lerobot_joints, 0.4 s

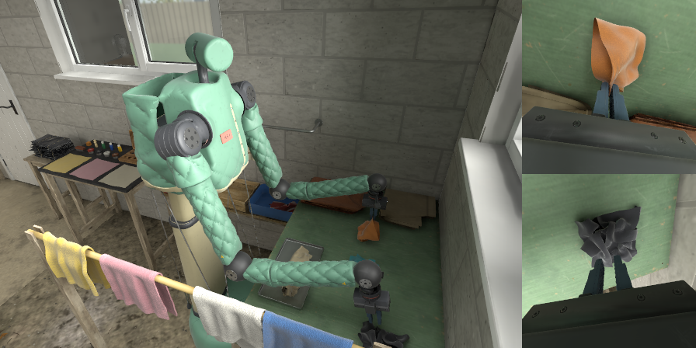R joints 19 6 0 92 3 -97 -90, 819 -302 938, 24 -4 -97, 97 0 24, 18. L joints 15 4 2 94 3 -107 -93, 748 299 902, 4 0 -100, -100 1 -4, 4. Torso joints 944. Base. Camera 769 -1052 1974, -36 77 -53, 92 39 -6
{"right_j1.pos": 19.2, "right_j2.pos": 5.5, "right_j3.pos": -0.3, "right_j4.pos": 92.4, "right_j5.pos": 3.4, "right_j6.pos": -97.0, "right_j7.pos": -89.9, "right_grip.pos": 16, "left_j1.pos": 15.4, "left_j2.pos": 3.7, "left_j3.pos": 2.4, "left_j4.pos": 94.2, "left_j5.pos": 3.3, "left_j6.pos": -107.0, "left_j7.pos": -92.7, "left_grip.pos": 4, "t1.pos": 943.7, "forward.pos": 0.0, "left.pos": 0.0, "turn_left.pos": 0.0}

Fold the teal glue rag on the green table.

{"right_j1.pos": 19.1, "right_j2.pos": 5.5, "right_j3.pos": -0.3, "right_j4.pos": 92.5, "right_j5.pos": 3.4, "right_j6.pos": -97.0, "right_j7.pos": -89.9, "right_grip.pos": 16, "left_j1.pos": 18.9, "left_j2.pos": 3.9, "left_j3.pos": 2.5, "left_j4.pos": 85.3, "left_j5.pos": 2.9, "left_j6.pos": -106.7, "left_j7.pos": -93.4, "left_grip.pos": 4, "t1.pos": 943.9, "forward.pos": 0.0, "left.pos": 0.0, "turn_left.pos": 0.0}
